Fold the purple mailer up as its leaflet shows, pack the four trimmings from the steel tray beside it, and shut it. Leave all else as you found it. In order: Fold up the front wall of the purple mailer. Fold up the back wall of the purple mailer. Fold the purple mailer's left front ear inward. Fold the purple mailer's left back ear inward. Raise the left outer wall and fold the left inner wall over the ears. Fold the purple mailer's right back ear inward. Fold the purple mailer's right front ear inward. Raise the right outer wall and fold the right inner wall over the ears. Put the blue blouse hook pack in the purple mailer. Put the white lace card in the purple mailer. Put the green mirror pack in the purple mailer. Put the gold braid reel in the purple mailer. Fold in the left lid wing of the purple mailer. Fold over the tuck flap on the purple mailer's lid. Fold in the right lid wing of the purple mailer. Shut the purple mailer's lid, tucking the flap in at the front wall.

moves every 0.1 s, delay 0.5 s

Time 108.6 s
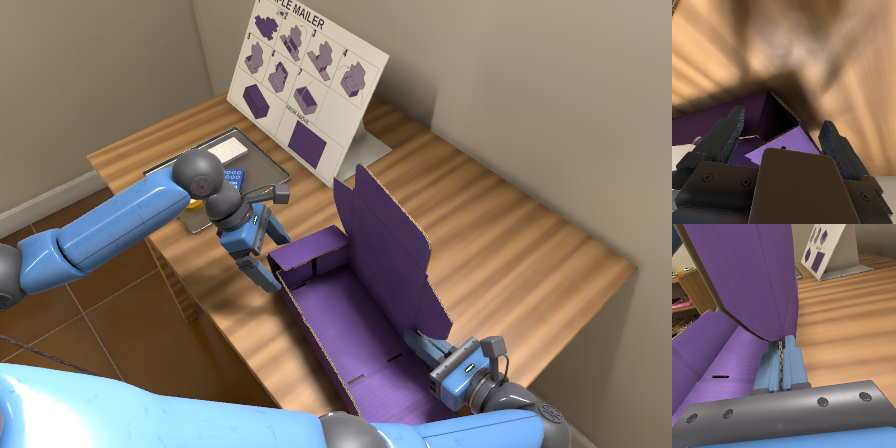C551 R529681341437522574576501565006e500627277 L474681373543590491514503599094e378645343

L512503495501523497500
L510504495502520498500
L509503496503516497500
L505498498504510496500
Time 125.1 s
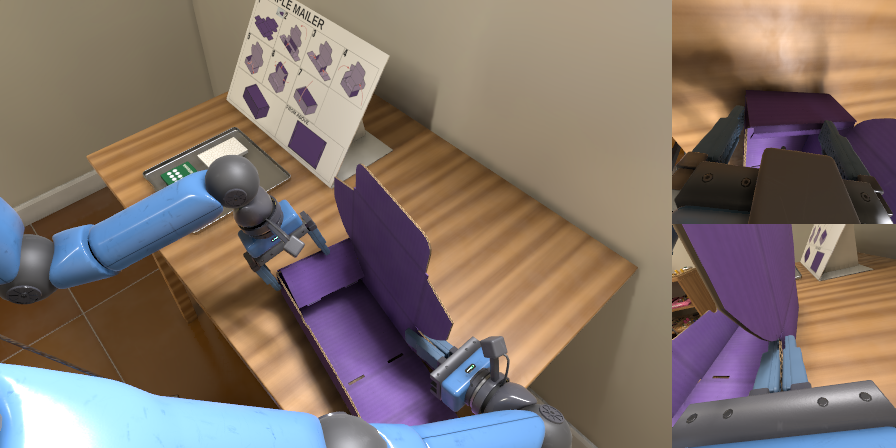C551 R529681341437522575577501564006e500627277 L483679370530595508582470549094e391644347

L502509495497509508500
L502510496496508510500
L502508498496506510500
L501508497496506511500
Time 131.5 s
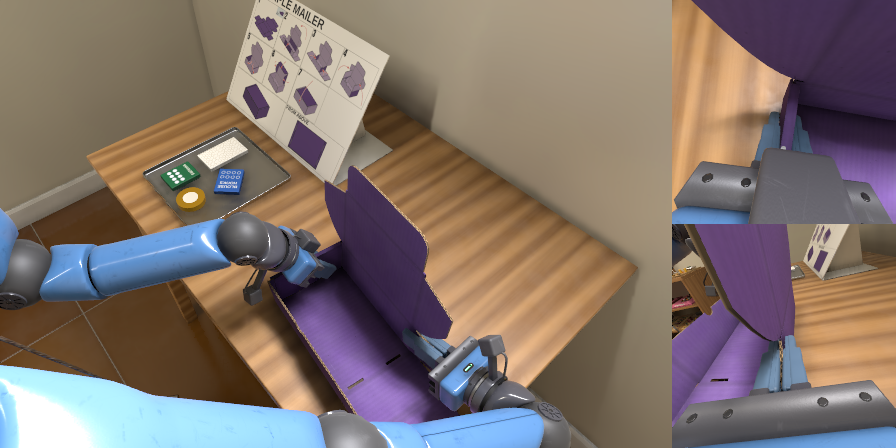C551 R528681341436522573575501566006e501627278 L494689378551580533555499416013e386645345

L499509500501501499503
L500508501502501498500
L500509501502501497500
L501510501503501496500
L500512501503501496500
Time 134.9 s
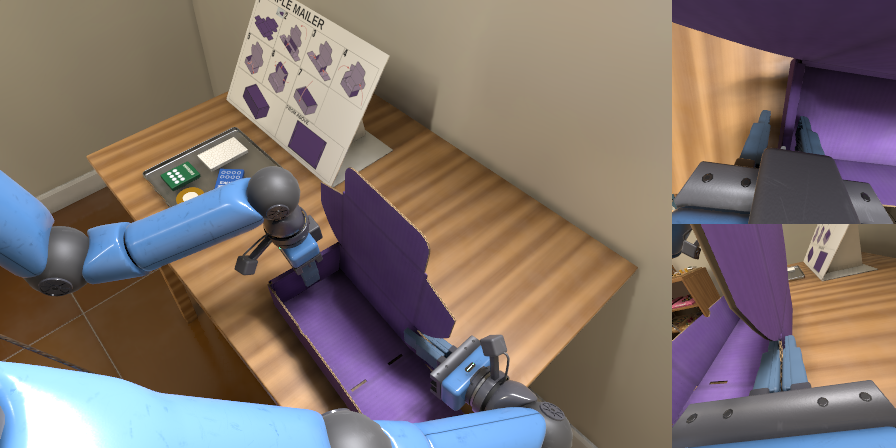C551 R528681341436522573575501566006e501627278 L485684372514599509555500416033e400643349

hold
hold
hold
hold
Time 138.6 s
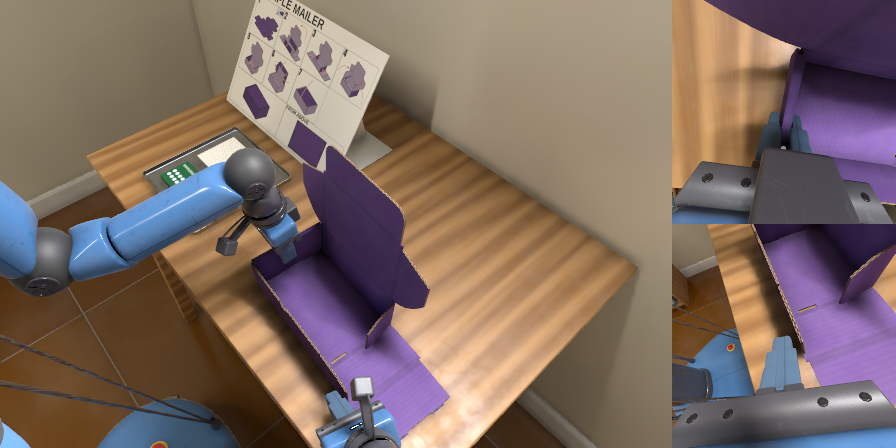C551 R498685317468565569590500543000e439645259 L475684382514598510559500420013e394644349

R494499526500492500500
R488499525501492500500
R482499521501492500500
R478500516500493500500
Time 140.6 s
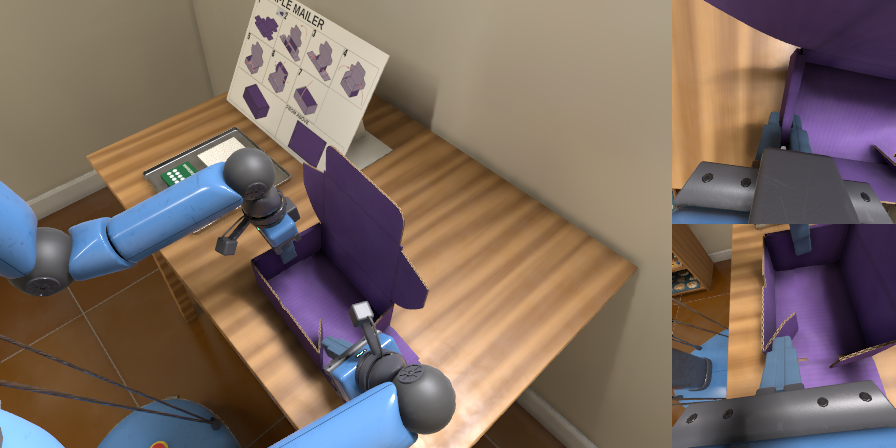C551 R498678331453565559576496565000e453645263 L476684382514598510559500419013e394644349

R523501482511482474500
R523502480511481474500 L500500500499500499500
R524503480512481475500 L500500501498500498500
R529506477511483477500 L499500501498500498500
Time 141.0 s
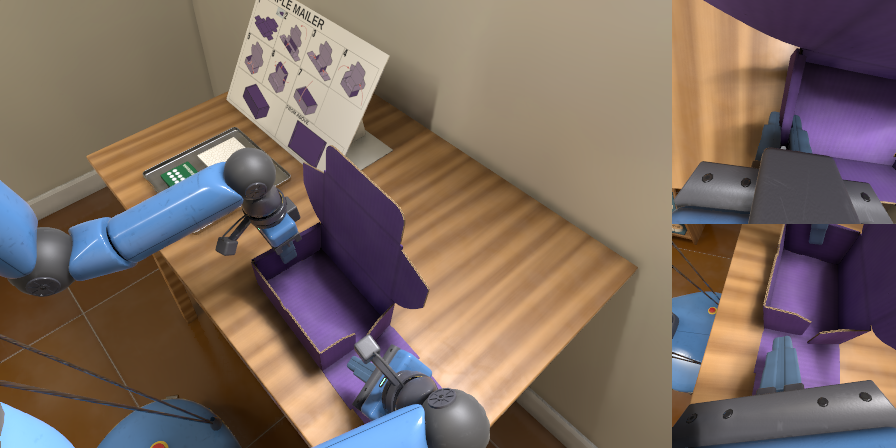C551 R510677322463571560544456579000e456645264 L476684382514598510559500419013e394644349

R534509473509485479500 L499500501497500498500
R535513475506490486500 L499500501497500497500
R529517481503495493500 L499500501497500497500
R514520492501498497500 L499500501497500498500
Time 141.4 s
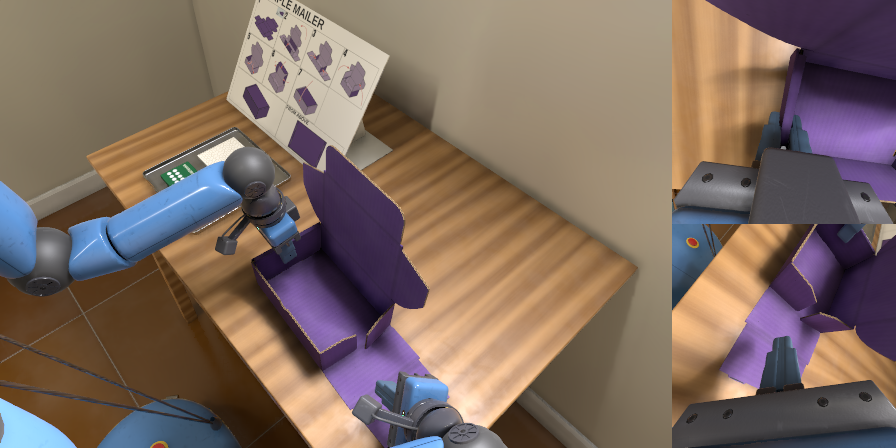C551 R521678313473572564500433574000e457645263 L475684382516598508559497419013e394644349

R501520502 L500500501498500498500
R497512504 L499500501499500499500
R498503502
hold
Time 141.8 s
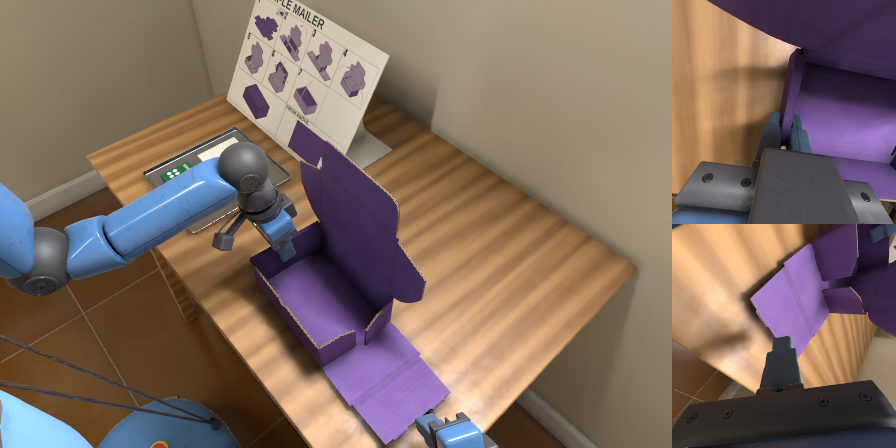C551 R534684304478570567479429567000e467643262 L475684382519598504559492420013e392644349

R500500500
R499501501
R493503509
R487504518
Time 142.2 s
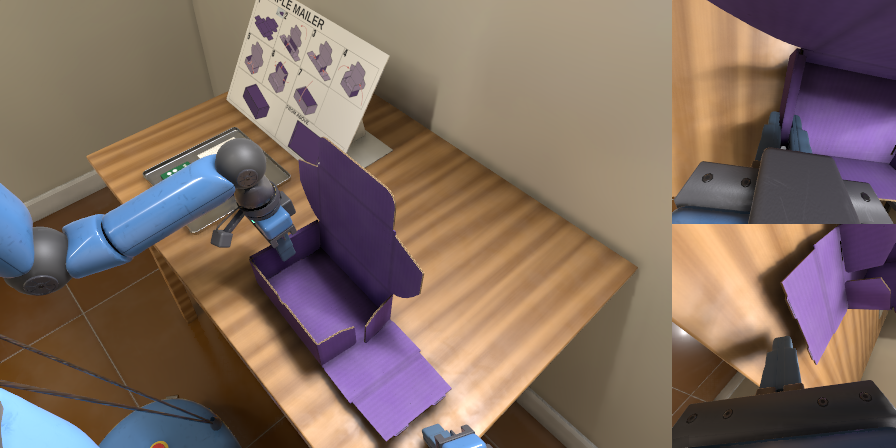C551 R534689305478571567478429567000e467643262 L475684383520598502559490420013e392644349

R486498519
R488489515500500500520
R491480512 L501500498501500500500
R492472510501499499540 L501500498503500502500
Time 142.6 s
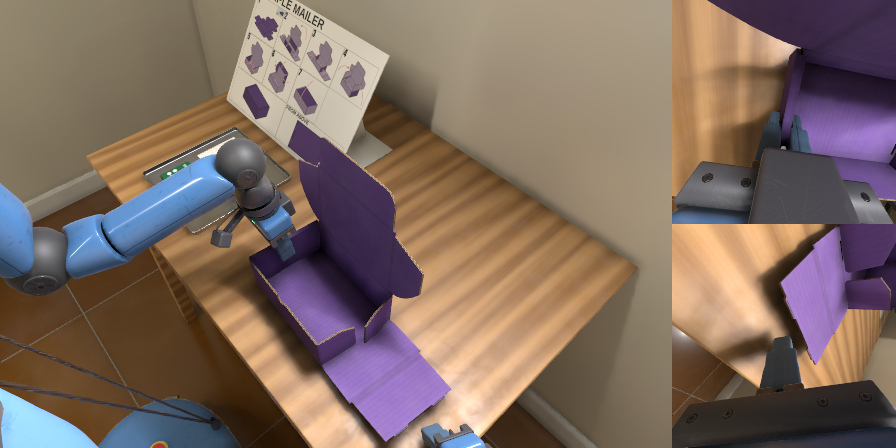C551 R533690306478571567478429567000e466644262 L475684383520598502559490420013e392644349

R489472512502497498540 L502501498504500503500
R485477516502495497540 L502500498504500503500
R483484521503492496540 L501500498503500502500
R482491526503490496540 L501500499503500502500
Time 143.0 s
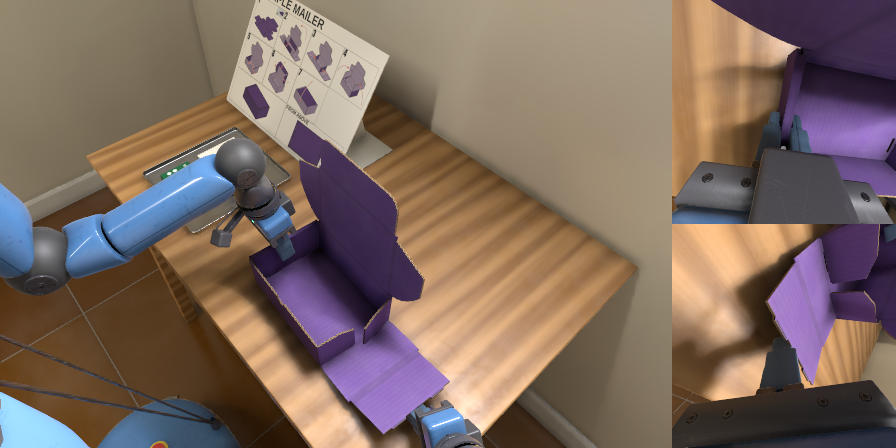C551 R527686313478571567478430568000e461644263 L475684383519598503559491420013e392644349

R482497528502489496528
R482500528502489496500
R483501528501490495500
R483501528499492493500
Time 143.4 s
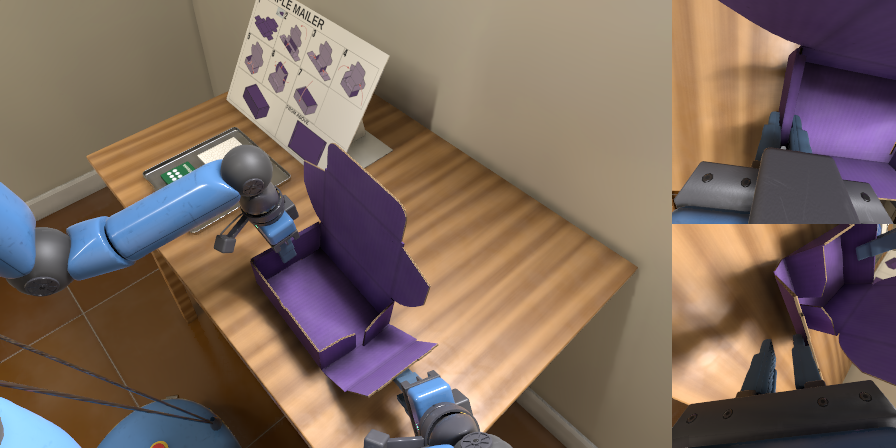C551 R520675322475570567467429562045e458645263 L475684382515598509559498419013e393644349

R483501526492495490500
R483502523484499486500
R485504519479503483500
R489507514476505481486
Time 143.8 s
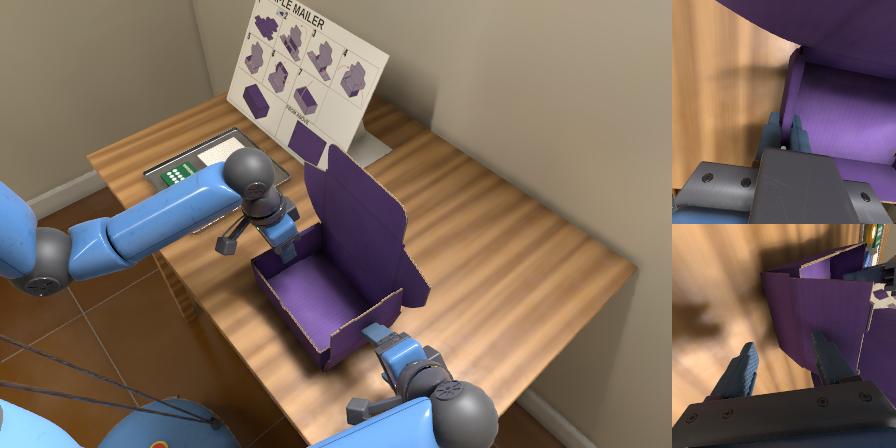C551 R512675334470571564453431555066e458645265 L476684382514598510559500419013e394644349

R495511507477507477500
R502515503482507474480
R511518501494507473500
R518518502506505472500
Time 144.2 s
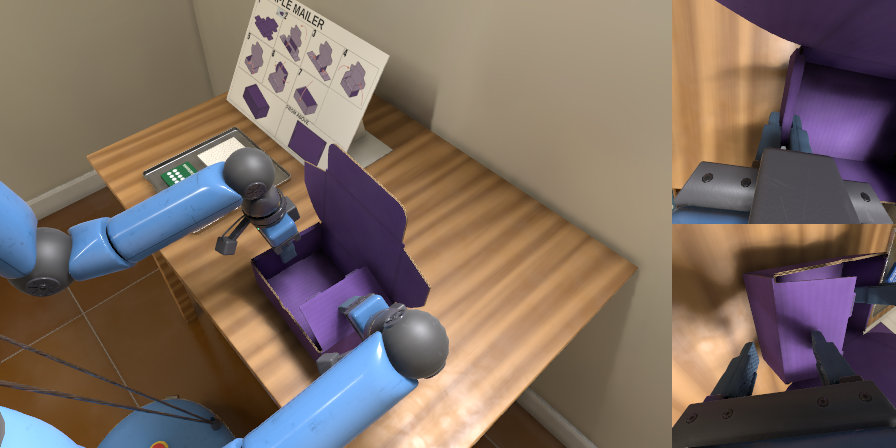C551 R506676343485587546441454567066e455645267 L475684382514598510559500419013e394644349

R519516502511502476500
R516511502510500483500
R509505502506500491500
R504502500
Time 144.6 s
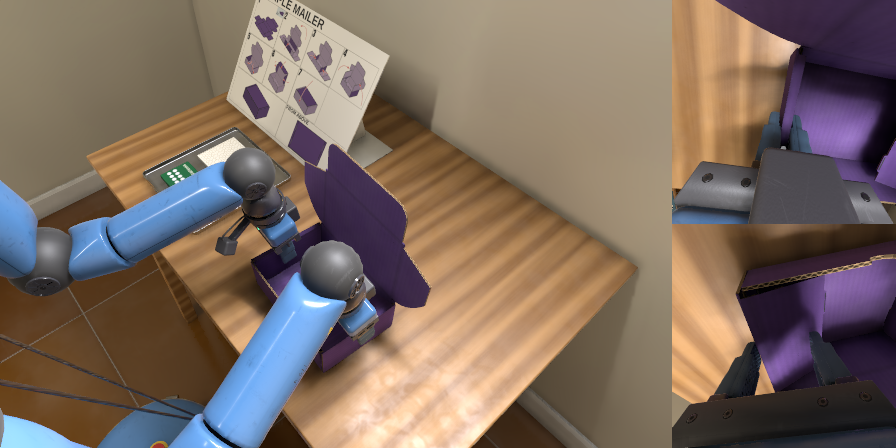C551 R508683346529593524440497580046e451645266 L476684382514598510559500419013e394644349

hold
R501500499500500500500
R501500499500500500497
R503499497
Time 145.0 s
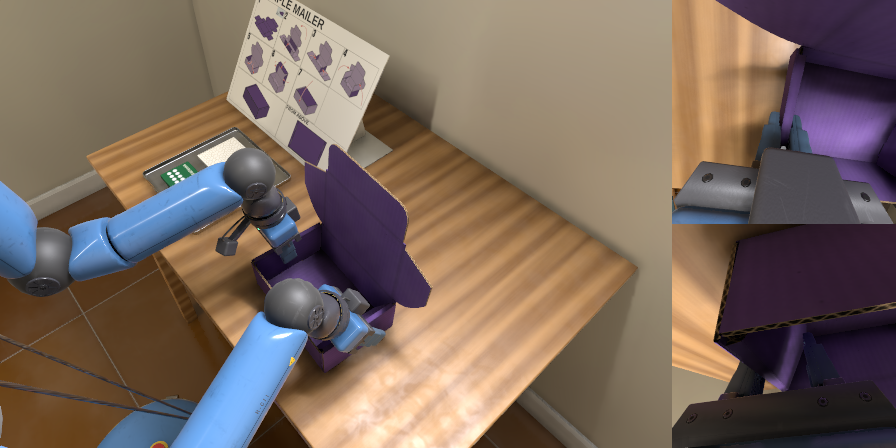C551 R513687347547581534441501581046e446645257 L476684381514598510559500419013e394644349

R504498495
R503497496
R501497498500500500460
R500497499500500500460
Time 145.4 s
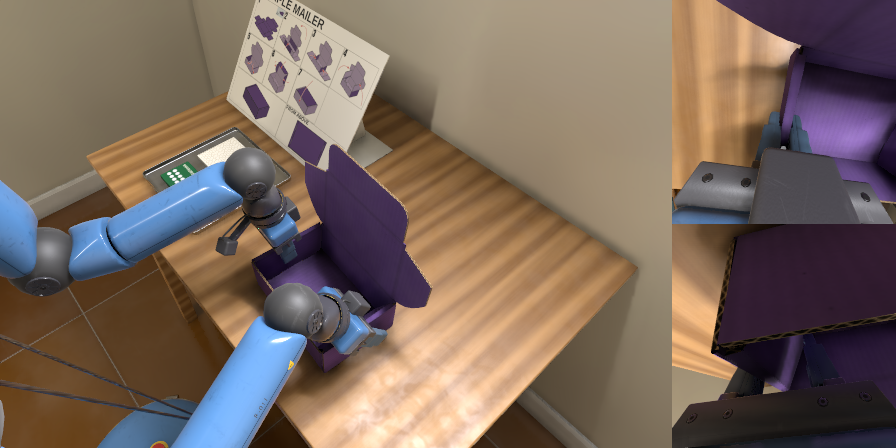C551 R513687346547581535441500581046e446645257 L476684382514598510559499419013e394644349

R501497498499501499470
R502500497498501499500
hold
hold
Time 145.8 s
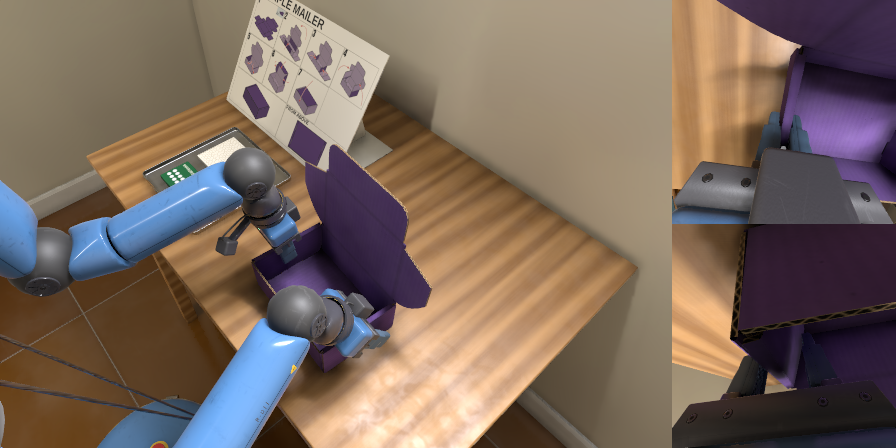C551 R514686345547581535440500580029e445645256 L476684381515598510559499419013e394644349

R500499500500500500500
R500500500500500500508
R500503500
R500506500
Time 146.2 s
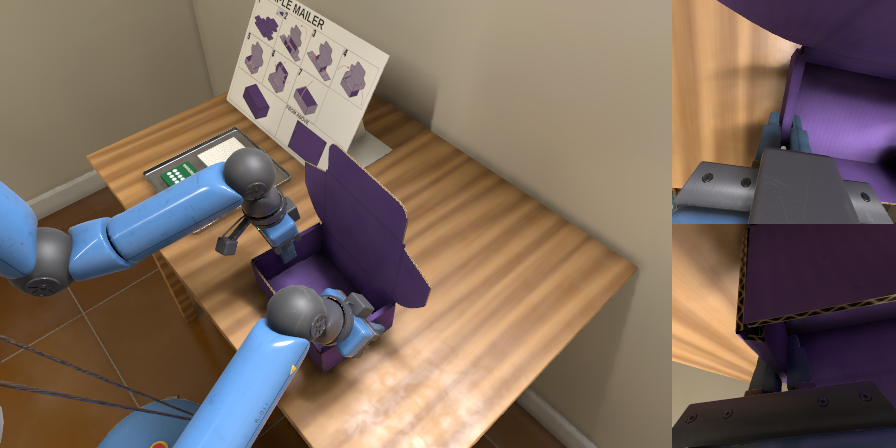C551 R514685345548581534441500581012e445645256 L476684382514598510559500419013e394644349

R500508500
R500512500500500500508
R500515499500500500500
R500516499501500499510
R501517500501501499503
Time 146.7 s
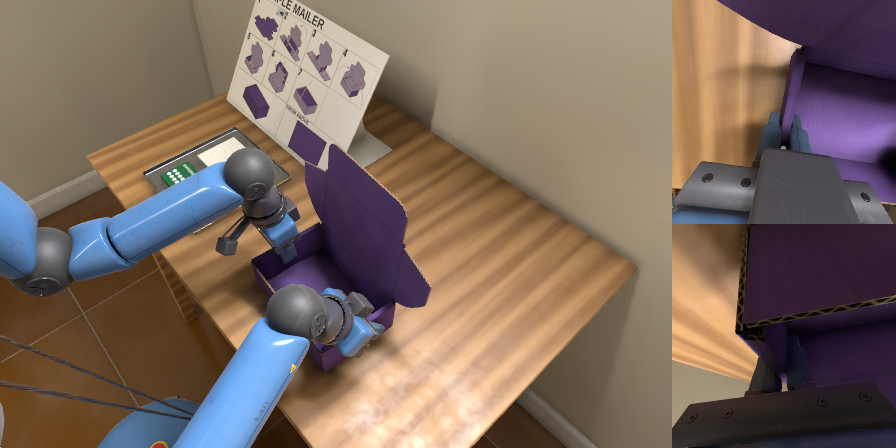C551 R514686345548581535441500581013e445645256 L476684382514598510559500419013e394644349

R502509501501501498500
R503512501502500498500
R503513501502500497500
R503514500
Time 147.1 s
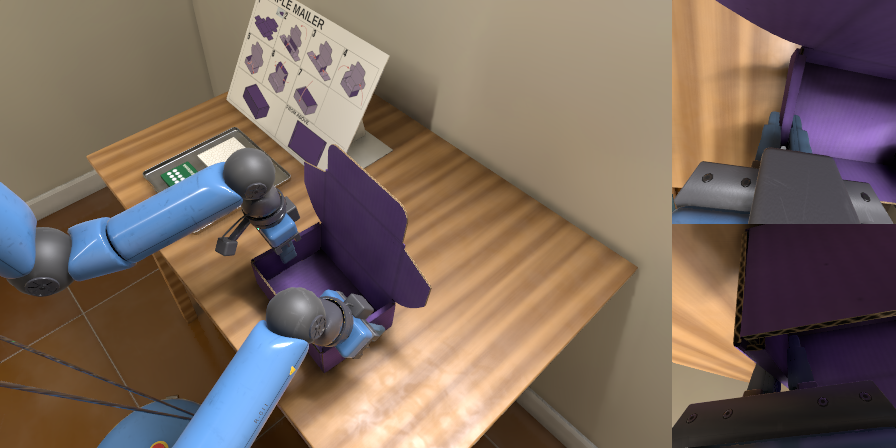C551 R514689345548580535440501580021e445645256 L475684382514598510559500420013e394644349

R503515500
R503515500502501497500
hold
hold
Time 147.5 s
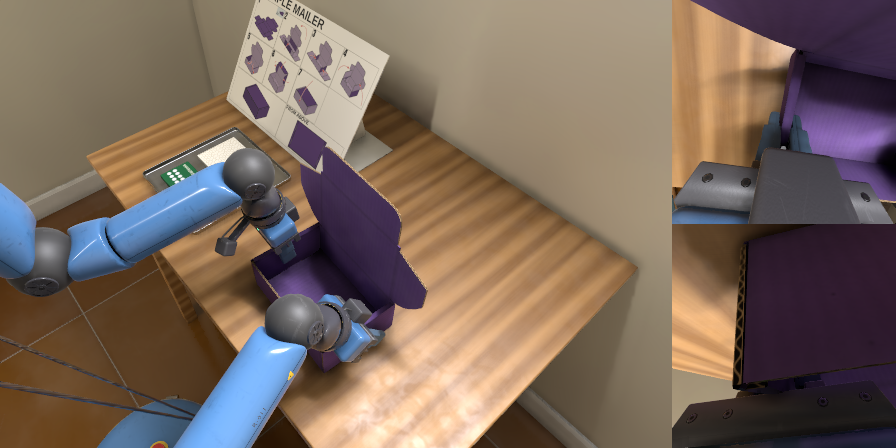C551 R514689345549579537440500580017e445645255 L475684381514598510560500420013e394644349

R503507500500501497517
R501500498499501500500 L502500500500501500517
R496491495495501506500
R491484492489501514500
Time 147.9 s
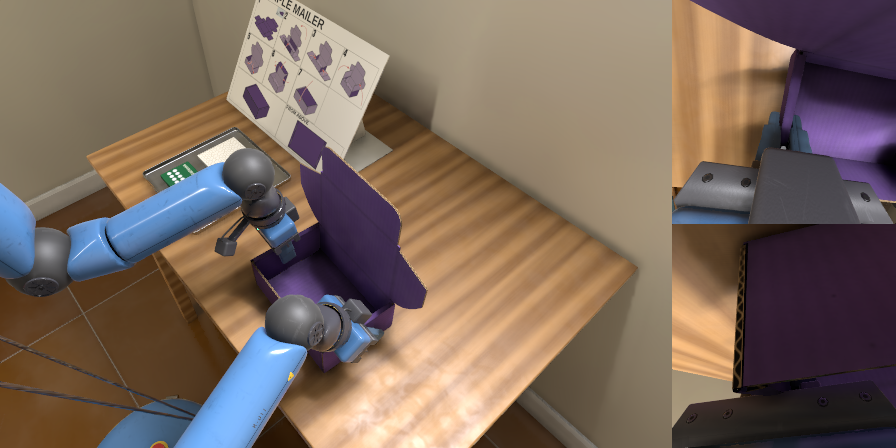C551 R514689345549579537440499580017e445645255 L475684381514598510560500420013e394644349

R487483491487500518500
R486487491487500519500
R489491493488500516500
R493495495491499511500
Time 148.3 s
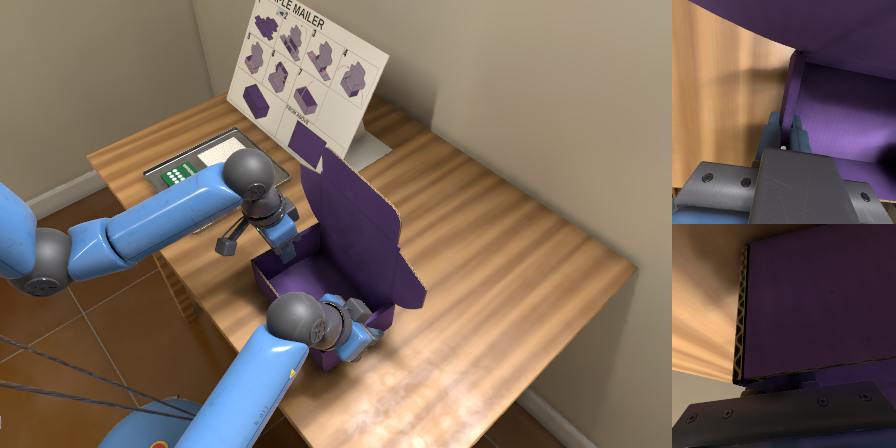C551 R513689344546582533441500581026e446646257 L476684382514598510559500419013e394644349

R496497497495500506500
hold
hold
hold
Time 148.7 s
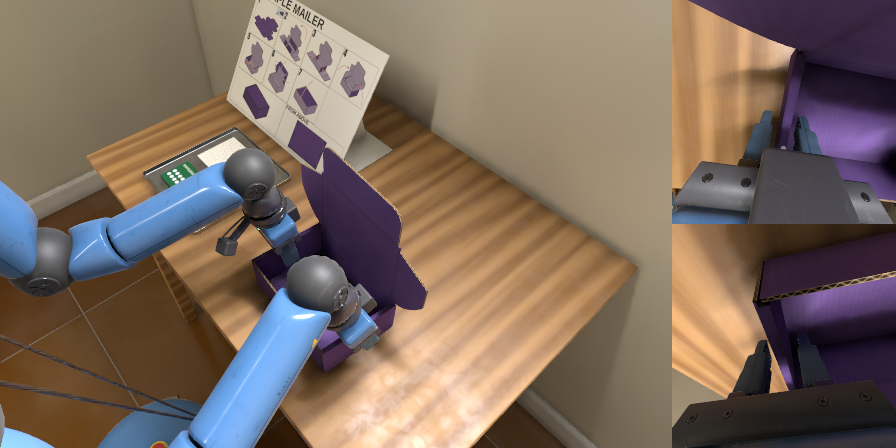C551 R508683341522596516441500581034e453645268 L476684381514598510559500419030e394644349

hold
R501496500e500496500 L500496501e500496500
R500489500e500489500 L500489500e500489500
R500482500e500482500 L500482500e500482500
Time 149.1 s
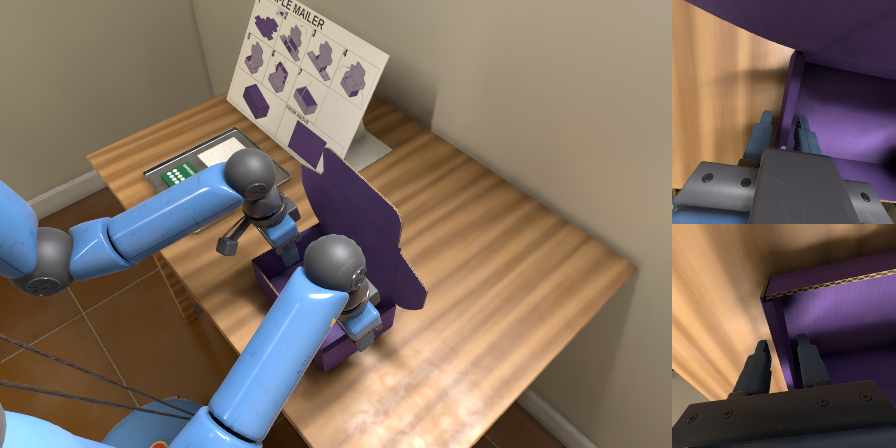C551 R507682340515598510441501581034e454645270 L476684382514598510559500419030e394644349

R500477500e501479501 L499477500e500479500
R500474500e501479501 L499474500e501479500
R500477500e500480500 L500477500e501480500
R500480500e500480500 L501481500e500480500
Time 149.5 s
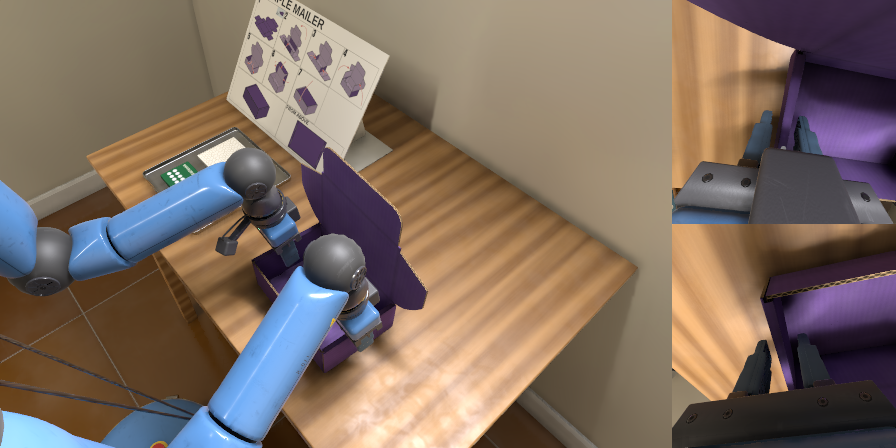C551 R507680340515598510441501581034e455643270 L476683382514598510559500419030e394642349

R500480500e500480500 L500481500e500480500
R499481500e500480500 L500481500e500480500
R499481500e500480500 L500480500e500480500
R500480499e500480500 L500480500e500480500
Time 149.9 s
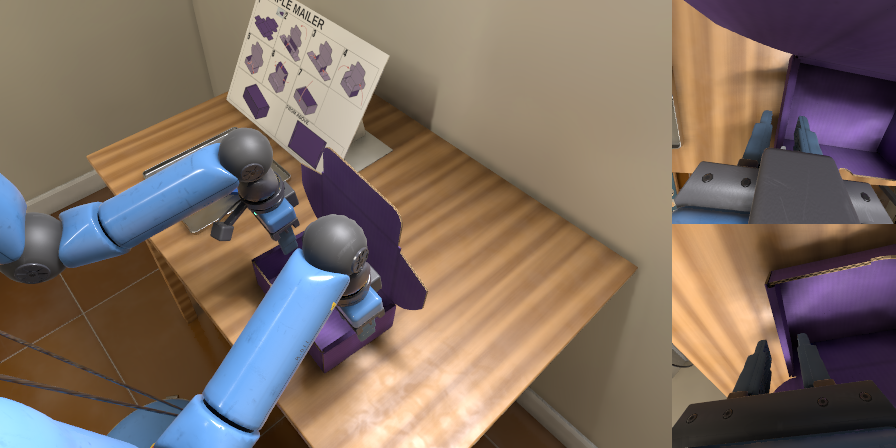C551 R507669340515598510441501581034e455633271 L476671382514598510559500419030e394632349

R500481499e500480499 L500482500e499480500
R500487500e499480498 L500487500e498480499
hold
R500499500 L499499499
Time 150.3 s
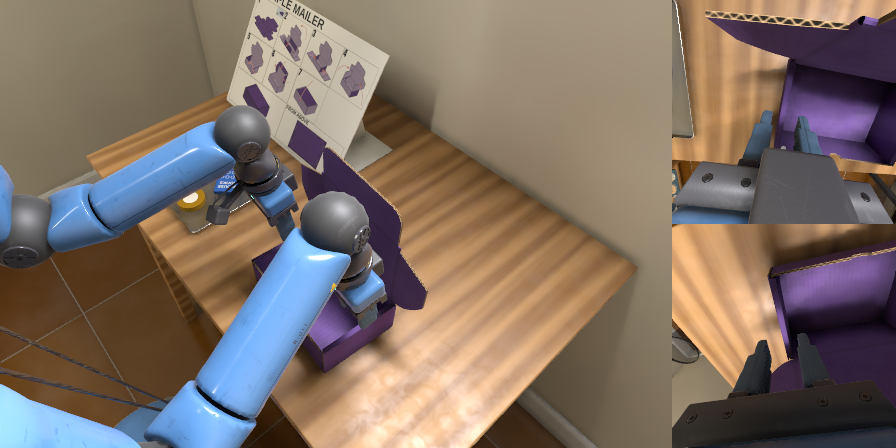C551 R507661340515598510441501581034e455624271 L476663382514598510559500419030e394623349

hold
hold
hold
R503495496505507504506 L491501511500498500539
